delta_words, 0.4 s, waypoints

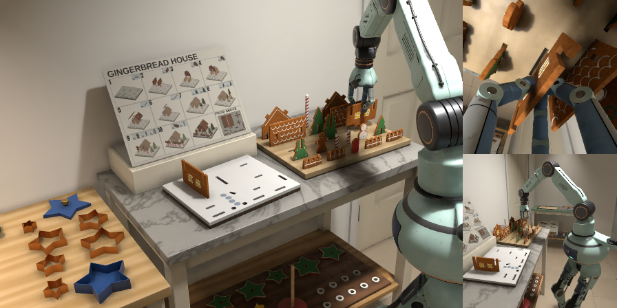R 422 664 1689, 0 100 0, -50 0 87, 3, tips 0 -13 147, 5 5 146, -8 5 144. Camera 1628, -2 44 90, 100 5 0

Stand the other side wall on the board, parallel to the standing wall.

R left 43 up 78 near 46 tipnear 1 ccw 8 close 3t500511495i489491492m508494495
